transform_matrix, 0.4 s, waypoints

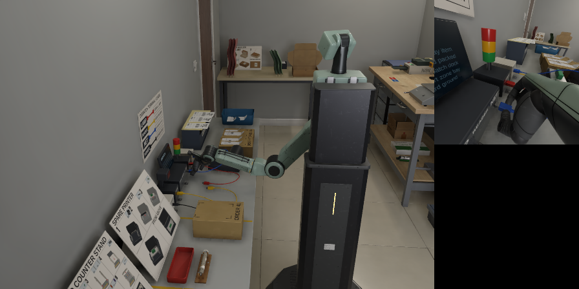R 272 722 30, 2 48 -88, 100 5 5, 3, tips 23 39 129, 25 69 131, 8 55 75, -14 52 66. Base. Camera -1630 283 1059, 91 14 -40, 14 -99 -3
matrix: -0.068 0.998 0.016 0.272 0.876 0.052 0.480 0.722 0.478 0.047 -0.877 0.030; gripper: 0.003; thumb: 0.023 0.039 0.129; index: 0.025 0.069 0.131; middle: 0.008 0.055 0.075; ring: -0.014 0.052 0.066
base: 0.000 0.000 0.000

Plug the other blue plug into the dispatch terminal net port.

matrix: -0.069 0.997 0.016 0.272 0.876 0.053 0.479 0.728 0.477 0.047 -0.878 0.030; gripper: 0.000; thumb: 0.025 0.049 0.125; index: 0.026 0.058 0.124; ring: -0.014 0.053 0.066
base: 0.000 0.000 0.001
